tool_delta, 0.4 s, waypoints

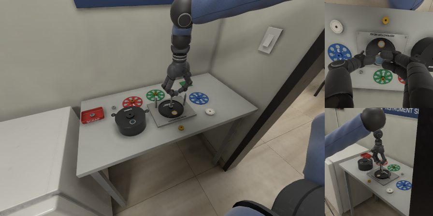R 75 408 557, 1 100 1, -92 2 -39, 13, tips 0 -20 158, 15 12 159, -15 19 160. Base. Head -13 43. Camera 569, 0 68 73, 100 0 0

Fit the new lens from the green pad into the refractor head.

R511511587499501500487t500506497i500497498m500492496 B500500500
